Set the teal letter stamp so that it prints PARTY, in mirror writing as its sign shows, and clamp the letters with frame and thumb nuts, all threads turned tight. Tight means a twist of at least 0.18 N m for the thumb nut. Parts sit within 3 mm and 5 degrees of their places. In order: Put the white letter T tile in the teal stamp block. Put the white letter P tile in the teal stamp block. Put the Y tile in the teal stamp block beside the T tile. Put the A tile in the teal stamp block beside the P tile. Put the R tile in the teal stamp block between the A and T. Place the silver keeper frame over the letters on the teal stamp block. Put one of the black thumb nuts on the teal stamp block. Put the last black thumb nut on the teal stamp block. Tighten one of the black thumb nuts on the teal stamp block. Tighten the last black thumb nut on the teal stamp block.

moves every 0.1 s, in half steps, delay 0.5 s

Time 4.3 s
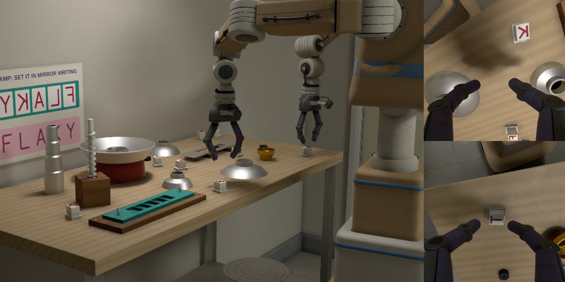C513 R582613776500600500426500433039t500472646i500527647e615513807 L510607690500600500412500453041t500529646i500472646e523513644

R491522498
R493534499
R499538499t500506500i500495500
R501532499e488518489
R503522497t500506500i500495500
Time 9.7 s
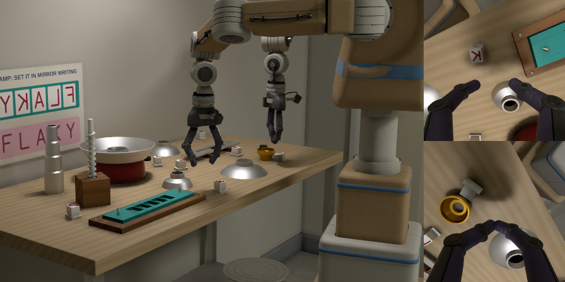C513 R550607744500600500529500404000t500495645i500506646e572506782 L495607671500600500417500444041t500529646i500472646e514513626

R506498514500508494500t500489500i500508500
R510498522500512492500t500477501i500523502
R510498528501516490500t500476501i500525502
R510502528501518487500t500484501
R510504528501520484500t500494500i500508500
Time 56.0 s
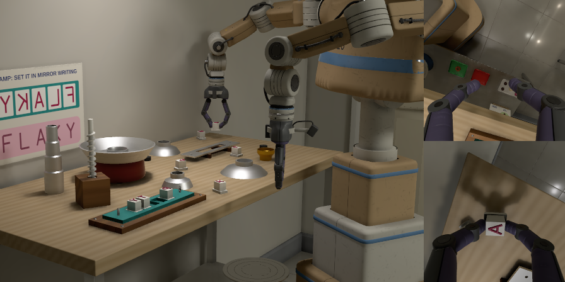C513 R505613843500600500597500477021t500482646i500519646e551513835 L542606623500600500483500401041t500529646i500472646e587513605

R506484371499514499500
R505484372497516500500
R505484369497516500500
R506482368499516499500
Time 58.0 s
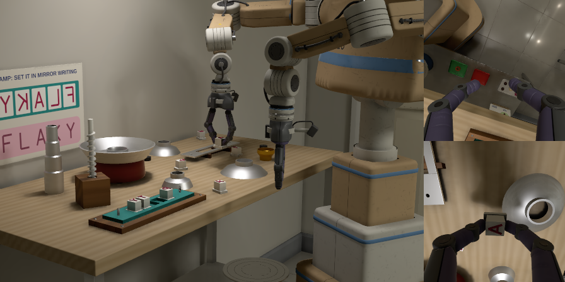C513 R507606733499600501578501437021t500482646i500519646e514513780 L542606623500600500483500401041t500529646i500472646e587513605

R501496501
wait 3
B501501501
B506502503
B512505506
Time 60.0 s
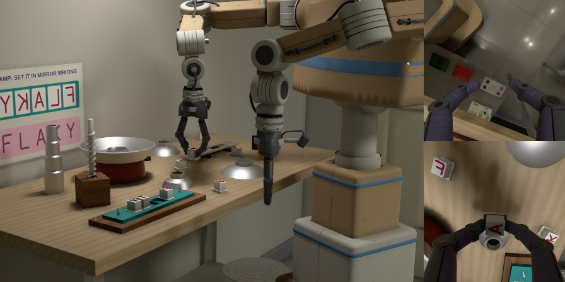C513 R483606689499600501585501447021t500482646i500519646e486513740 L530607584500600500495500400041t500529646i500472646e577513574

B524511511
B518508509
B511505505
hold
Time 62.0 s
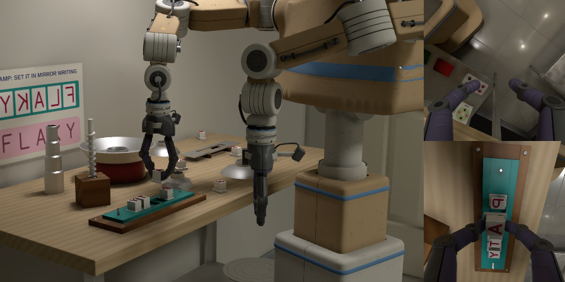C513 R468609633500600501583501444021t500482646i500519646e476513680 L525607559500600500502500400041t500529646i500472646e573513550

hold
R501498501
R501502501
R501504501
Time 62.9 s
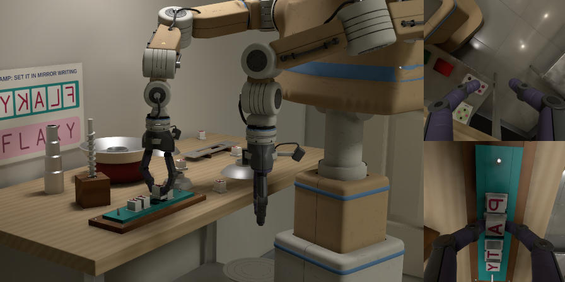C513 R468615632499600500582501443021t500482646i500519646e478519678 L525607559500600500502500400041t500529646i500472646e573513550

R501508501
hold
hold
hold
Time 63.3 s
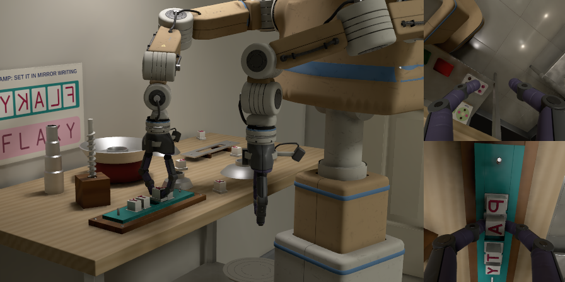C513 R468617632499600500582501443021t500482646i500519646e478520678 L525607559500600500502500400041t500529646i500472646e573513550

R503498503t500505498i500492497
Rt500499500i500499500
Rt500498500i500502500
R503498503501500499500t500496500i500504500
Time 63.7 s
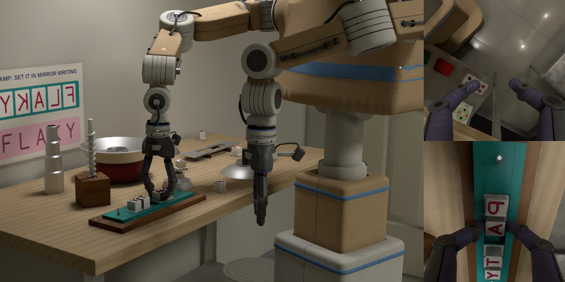C513 R468619632499600500582501443021t500482646i500519646e478521677 L525607559500600500502500400041t500529646i500472646e573513550

Rt500493500i500506500
Ri500506500
Ri500503500
Rt500499500
R501486501t500498500i500501500
R501470501
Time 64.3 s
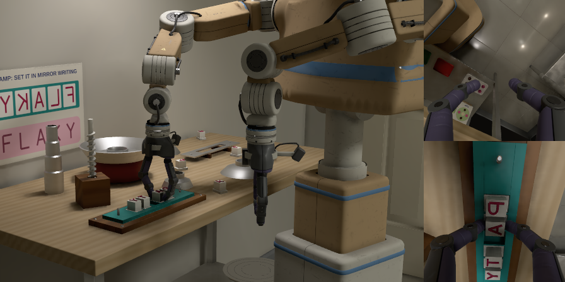C513 R468619632500600501582500443029t500477646i500523647e479521677 L525607559500600500502500400041t500529646i500472646e573513550

R500456508
R500454521
R495454544
R489454568
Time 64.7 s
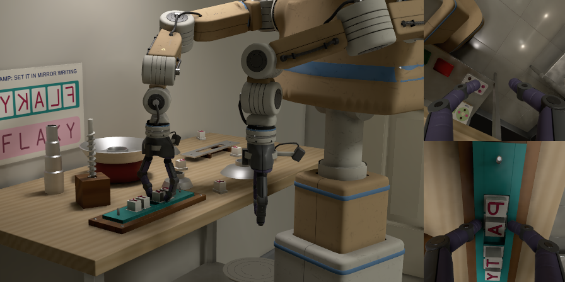C513 R468618632500600501582500443037t500473646i500527647e479521677 L525607559500600500502500400041t500529646i500472646e573513550

R483454593
R481452610e473462605
R479454619500500500500e480454609 Le496500504
R479458621e491456611
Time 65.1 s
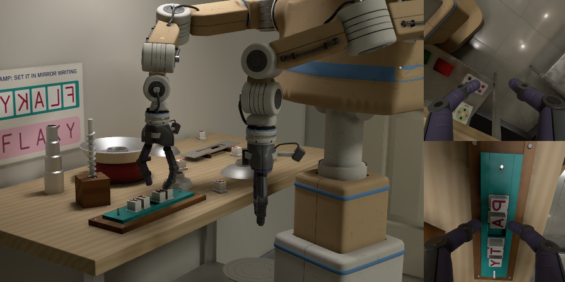C513 R468609636500600500582501443039t500472646i500527647e475515683 L525607559500600500502500400041t500529646i500472646e573513550

R480466623e500470613
R480472620e511482604
R479476624
R479482627
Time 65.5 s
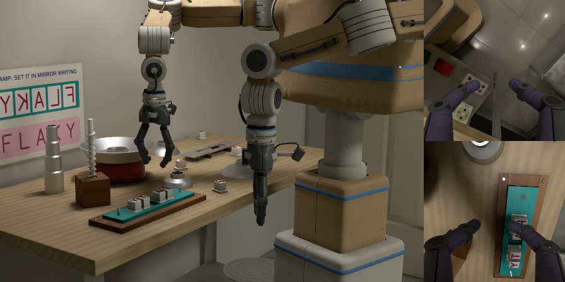C513 R463600657499600500582501443039t500472646i500527647e469507705 L525606560500600500502500400041t500529646i500472646e573512550

R479486624
R476490627
R473492624
R469496620
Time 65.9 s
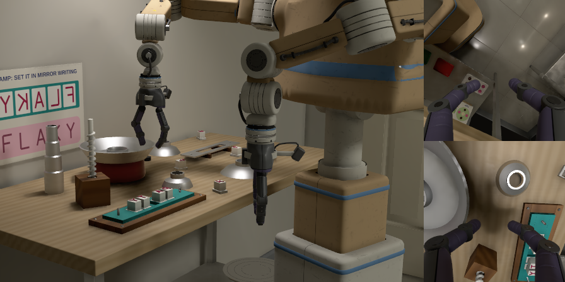C513 R458594683499600500582500443039t500472646i500527647e471502731 L525607560500600500502500400041t500529646i500472646e573513550

R463502621
R462510614
R464522602
R469534588
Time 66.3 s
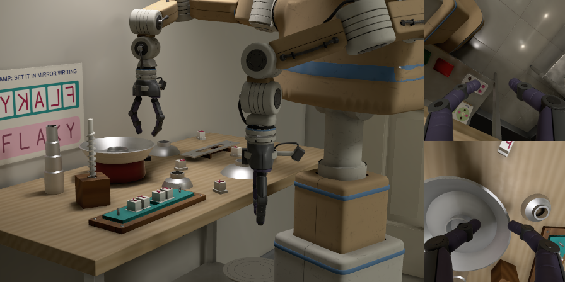C513 R453592709500600499582500443039t500472646i500527647e480505752 L525606560500600500502500400041t500529646i500472646e573513550

R478544563
R485554540
R491552522
R496538510
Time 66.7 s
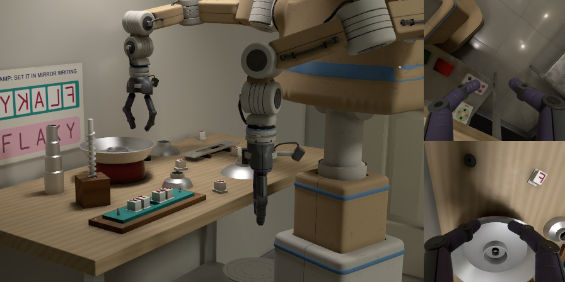C513 R445595734500600499582499443039t500472646i500527647e487508761 L525606560500600500502500400041t500529646i500472646e573513550

R500522503
hold
hold
R504496498
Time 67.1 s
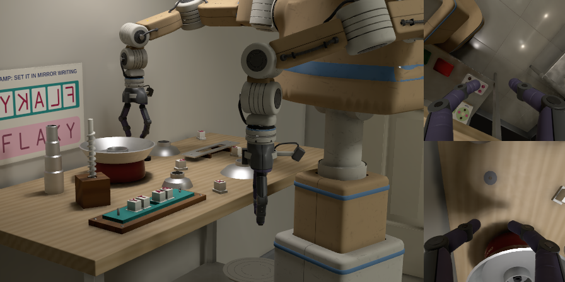C513 R441606744500600500582500443039t500472646i500527647e486510760 L525606560500600500502500400041t500529646i500472646e573513550

hold
B498499499
R503496500 B490495495
B478490490
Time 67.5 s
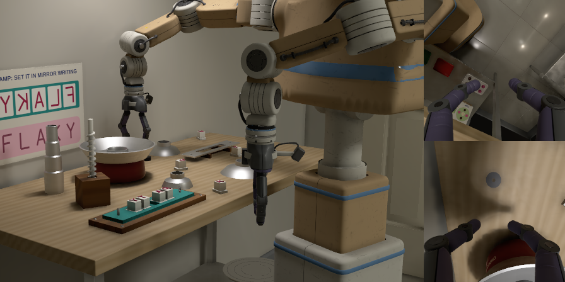C513 R441610744500600500582500443039t500472646i500527647e485511759 L525606560500600500502500400041t500529646i500472646e573513550

B465485484
B454481479
B448478475
B442476473
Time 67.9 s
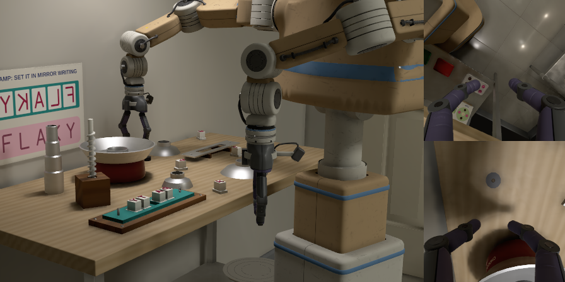C513 R442610746500600501582501443039t500472646i500527647e486511762 L525607561501600500501500400041t500529646i500472646e573513552

B440475472
B441475472
B443476473
B450479476
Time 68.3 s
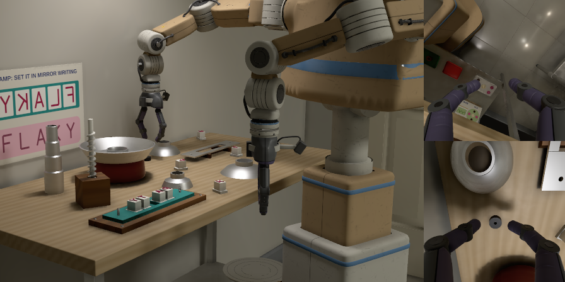C513 R457610771500600500579500438039t500472646i500527647e503511784 L530606582500600500496500400041t500529646i500472646e577512569

B459482481
B468486485
B480491491
hold
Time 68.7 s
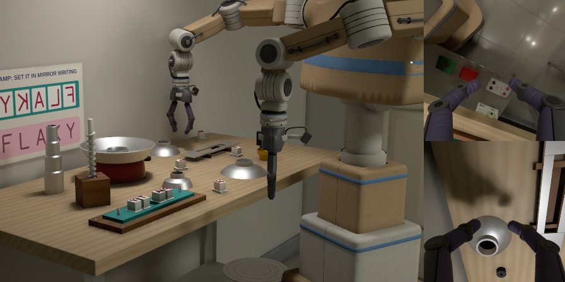C513 R483610808499600500573500431039t500472646i500527647e526511813 L539606613500600500487500401041t500529646i500472646e583513594

hold
hold
hold
hold
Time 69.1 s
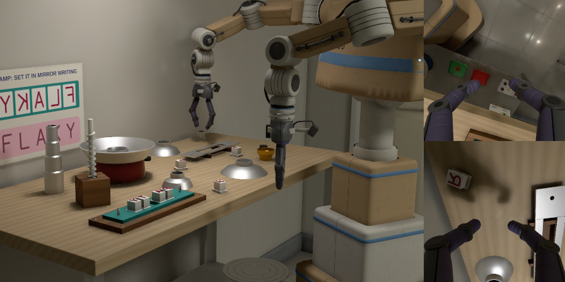C513 R494610822499600500570500429039t500472646i500527647e540511828 L543606625500600500483500401041t500529646i500472646e587513607

hold
hold
hold
R499496518500508500500
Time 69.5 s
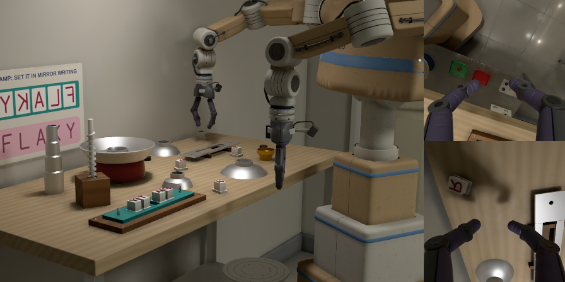C513 R494610822500600500570500429039t500472646i500527647e541511829 L543607625500600500483500401041t500529646i500472646e588513607

R496494540500518500500
R495492563500528500500
R492492574500532500500
R491496570501532501500
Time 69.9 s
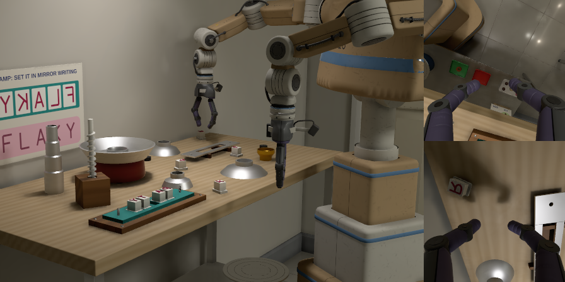C513 R494610822500600500570500428039t500472646i500527647e541511829 L543606625500600500483500401041t500529646i500472646e588513607

R493504556501526501500
R497512533501518501500
R501518514500514500500
R503512503
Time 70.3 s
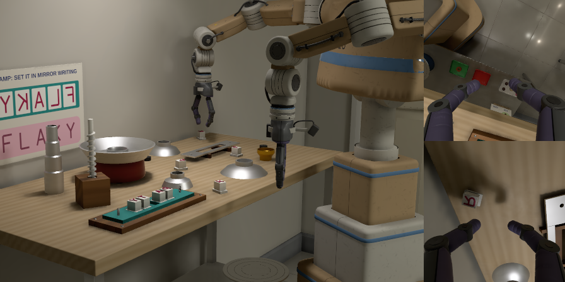C513 R492609836500600500554500416039t500472646i500527647e540512828 L543606625500600500483500401041t500529646i500472646e588513607

R503502500
R503496500501500501500
R504496498
hold
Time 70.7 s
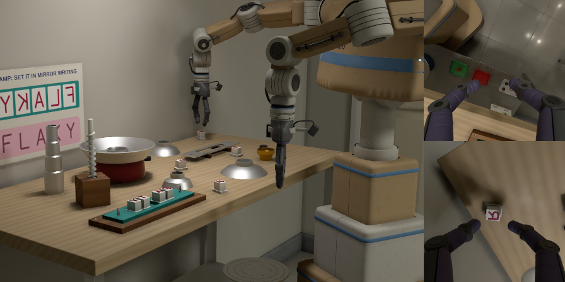C513 R491612842500600500543500410039t500472646i500527647e537514825 L543606625500600500483500401041t500529646i500472646e588513607

R504498498
R504506498
R506518497500502500500
R506528497
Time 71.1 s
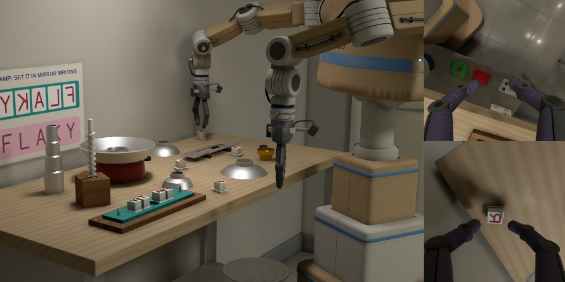C513 R491613842500600500542500409039t500472646i500527647e537515825 L543606625500600500483500401041t500529646i500472646e588513607

R504532498t500506500i500495500
R504526498
R504516498t500506500i500495500
R503506500t500506500i500495500
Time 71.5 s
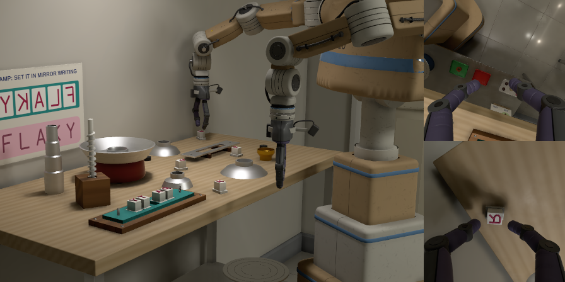C513 R491616842500600500541500409039t500472646i500527647e536516824 L543606625500600500483500401041t500529646i500472646e588513607

Rt500505500i500495500
R503496497t500506500i500495500
Rt500502499i500497499
Rt500506498i500491497
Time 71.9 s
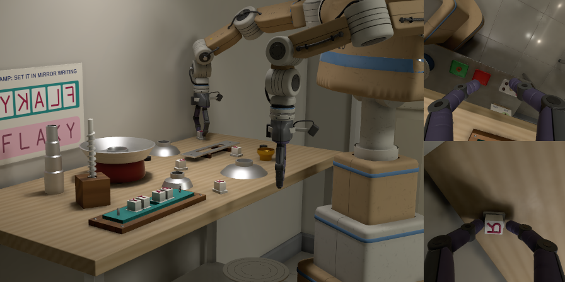C513 R491622842500600500541500409028t500478646i500523647e535520822 L543606625500600500483500401041t500529646i500472646e588513607

Rt500509496i500485494
Rt500511496i500484494
Rt500511496i500484494
R504494498
hold
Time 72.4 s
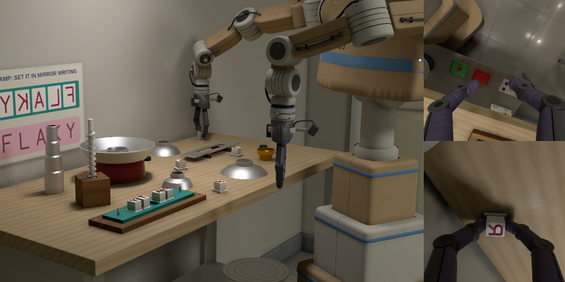C513 R491622842500600500541500409023t500481647i500521647e535520822 L543606625500600500483500401041t500529646i500472646e588513607

R504494498
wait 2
R505478494500494500500
R506462487500484500500
R513458468500466500500
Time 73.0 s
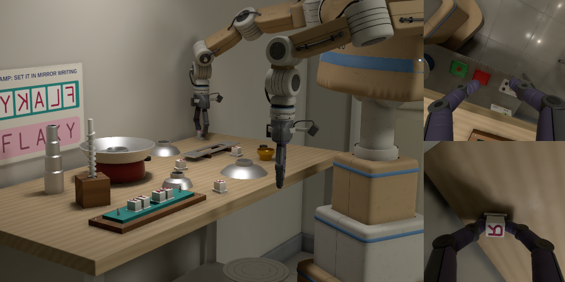C513 R491622842500600500541500409021t500482646i500520646e535520822 L543606625500600500483500401041t500529646i500472646e588513607

R517462445500446500500
R524468420500428500500
R528474401500414500500
R530480392499408499500
R531484388499406499500
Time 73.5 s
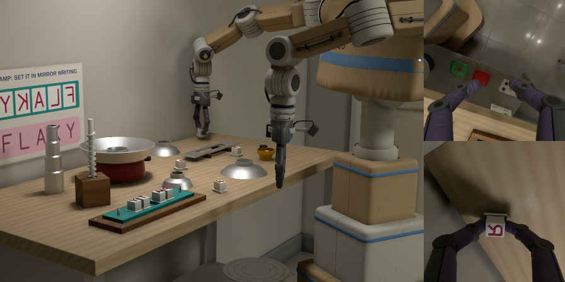C513 R492617840500600500549500413021t500482646i500519646e538515826 L543606625500600500483500401041t500529646i500472646e588513607

R533486387499404499500
R530486390499406499500
R530486390499406499500
R531486388500406500500
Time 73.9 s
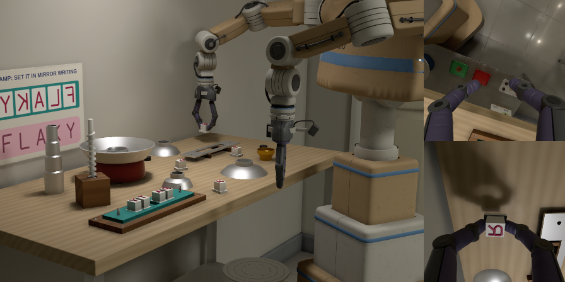C513 R496612823499600501587501451021t500482646i500520646e542512830 L543606625500600500483500401041t500529646i500472646e588513607

R531486388500406500500e450486451
R530486390499408499500e445484439
R530486392499408499500e446490432
R531486388499406499500
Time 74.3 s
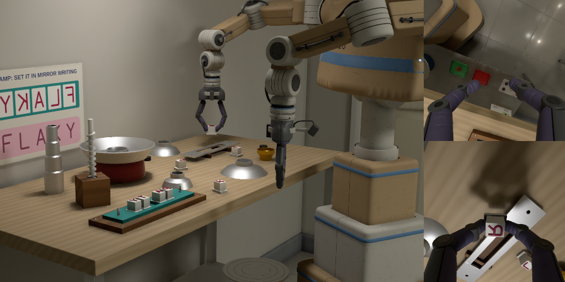C513 R502609800499600500598501518021t500482646i500520646e538511827 L543606625500600500483500401041t500529646i500472646e588513607

R532486391499406499500
R530484390499406499500
R530484390500406500500
R532486391500406500500
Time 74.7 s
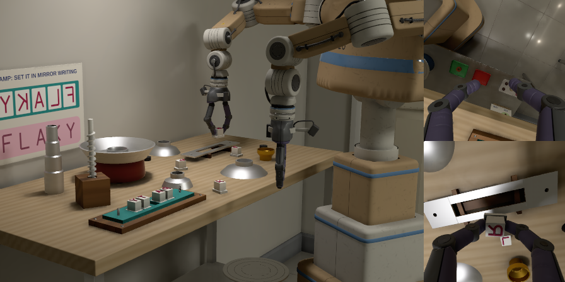C513 R508607776499600500565500576021t500482646i500520646e528509815 L543606625500600500483500401041t500529646i500472646e588513607

R531486388499406499500e473488389
R530486390499408499500e483486388
R529488394500410500500e493488386
R528494401499416501500e501496398
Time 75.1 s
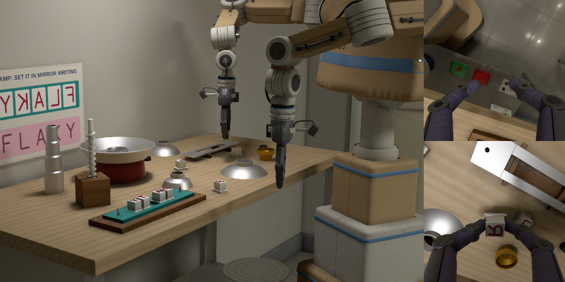C513 R514605753500600500501500600021t500482646i500520646e518507796 L543606625500600500483500401041t500529646i500472646e588513607

R524502417497428500500e507500415
R519508434499440499500
R512514460500458500500
R509518478500470500500
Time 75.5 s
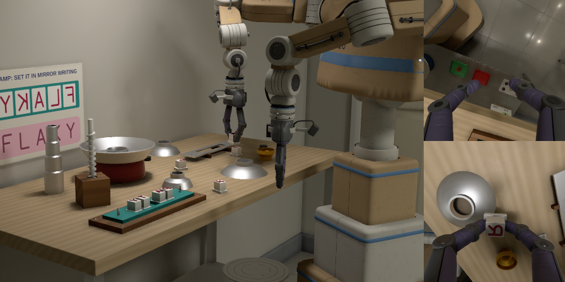C513 R520602730500600500437500578021t500482646i500520646e514505772 L543607625500600500483500401041t500529646i500472646e588512607

R504512493
R501502499497496500500
hold
hold
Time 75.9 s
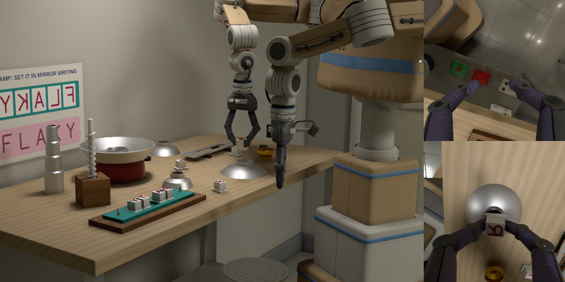C513 R524604713501600500408500539021t500482646i500519646e516505757 L543606625500600500483500401041t500529646i500472646e588513607

hold
hold
R501498501
R500498503
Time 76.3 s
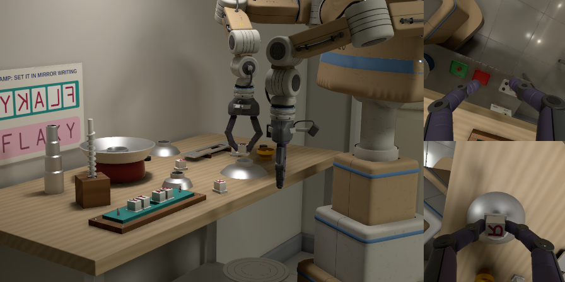C513 R524606712501600500405501530021t500482646i500520646e516506756 L543606625500600500483500401041t500529646i500472646e588513607

hold
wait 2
B501501499
B504503497
B508507495
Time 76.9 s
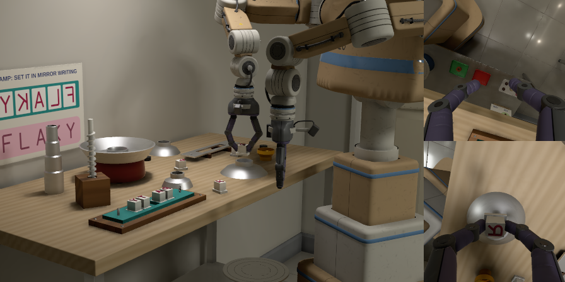C513 R524606712501600500405501530021t500482646i500520646e516506756 L543607625500600500483500401041t500529646i500472646e588513607

B513512492
B518516489
B523519486
B526522483
B531526481
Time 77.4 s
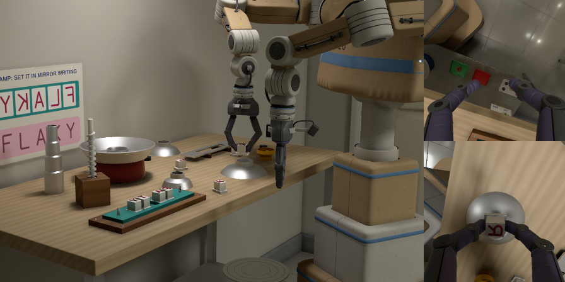C513 R523606711500600499405501531021t500482646i500520646e516506755 L541606624500600500482500402041t500529646i500472646e586513605

B534529479
B537530477
B539532476
B542535474
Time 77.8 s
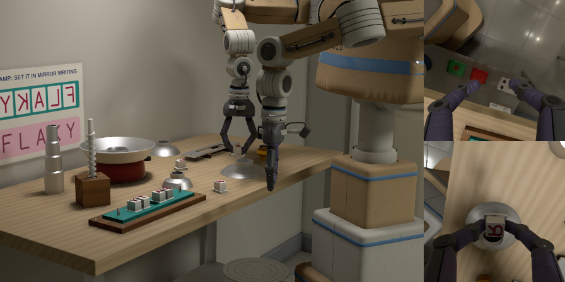C513 R519606705501600500406501534021t500482646i500520646e513506749 L535607617500600500479500402041t500529646i500472646e577513596

B544537473
B545537472
B547539471
B545538472
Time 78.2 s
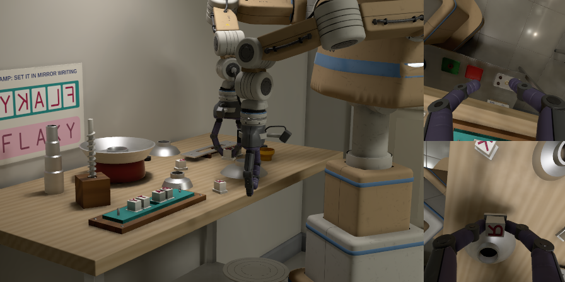C513 R510606693500600499409501541021t500482646i500520646e507506738 L519606604500600500472500404041t500529646i500472646e561513582

B545537472
B545537472
B543536473
B542536474
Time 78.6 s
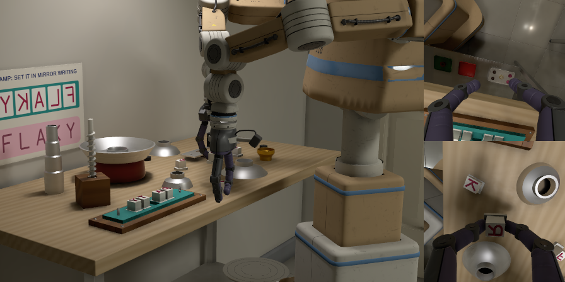C513 R500606682500600499412501547021t500482646i500520646e499506725 L502606592500600500465500406041t500529646i500472646e540513565

B539533476
B537531477
B534528479
B531526481
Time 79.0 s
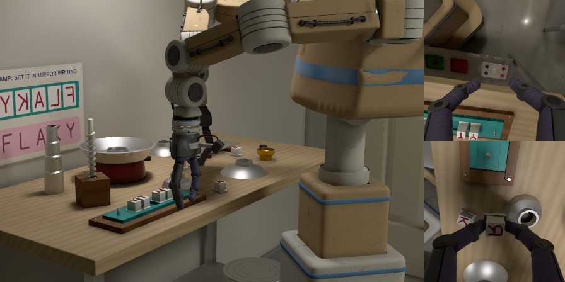C513 R487606670500600499416501554021t500482646i500520646e490506713 L483606580500600500458500409041t500529646i500472646e518513550

B527522484
B523519486
B518515488
B513512491
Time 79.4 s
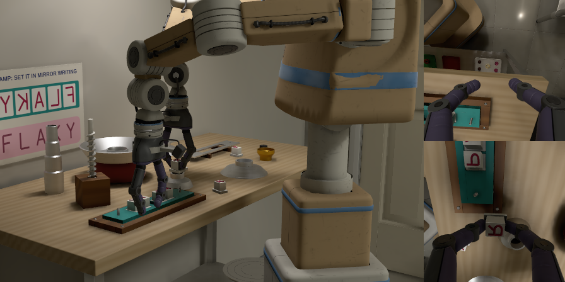C513 R475606659500600500420501560021t500482646i500520646e482506703 L463607570500600500451500413041t500529646i500472646e499513538

B509508495
hold
hold
hold
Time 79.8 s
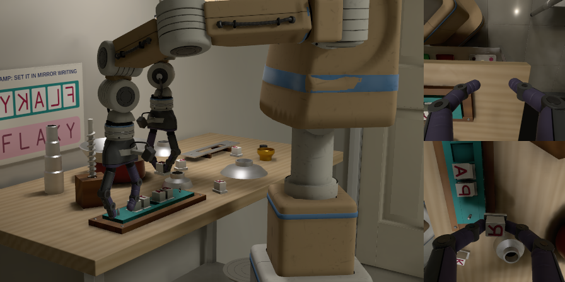C513 R468606654500600500423501563021t500482646i500520646e476506698 L452607566500600500448500415041t500529646i500472646e486513532

hold
hold
R501496482500498500500
R501494463
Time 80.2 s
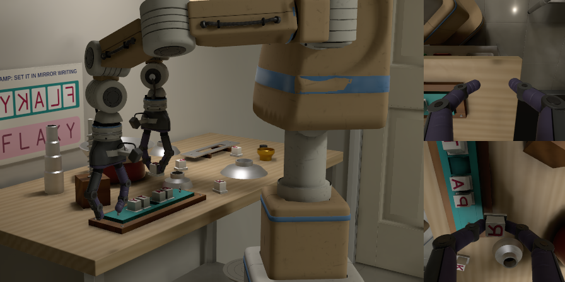C513 R465606652500600500424501564021t500482646i500520646e475506696 L449607564500600500447500416041t500529646i500472646e483513531

R500492438500496500500
R500492419500494500500
R500490414500492500500
R499492418500492500500
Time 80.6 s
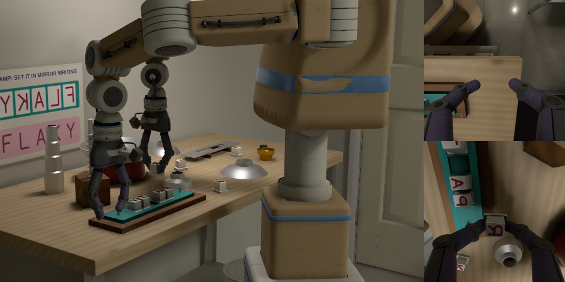C513 R465606652500600499424501564021t500482646i500520646e475506695 L449606565500600500447500415041t500529646i500472646e483513531

R500500435499494501500
R501510455499496501500
R502528474499496501500
R501542490
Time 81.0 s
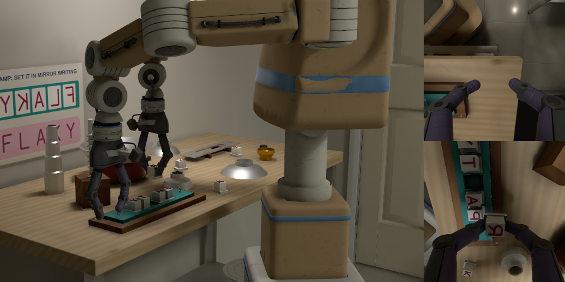C513 R465605636501600500421501561021t500482646i500520646e474507681 L449607565500600500447500416041t500529646i500472646e483513531

R501540499
R501530501
R503514503
R504502501
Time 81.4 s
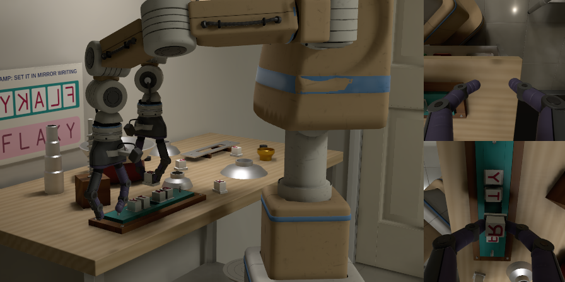C513 R464607626501600499419501558021t500482646i500519646e475510670 L449607564500600500446500416041t500529646i500472646e483513531

hold
hold
R501498501
R501500501
